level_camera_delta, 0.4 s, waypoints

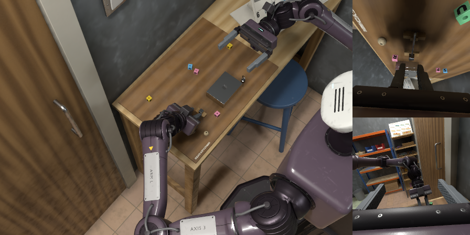R 158 1051 685, -74 7 -67, -66 11 74, 110. L 38 1290 610, 46 71 54, -76 0 65, 24. Base. Camera 1361, -2 91 42, 100 2 0

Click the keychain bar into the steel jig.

R500500500 L510546512 B500500500
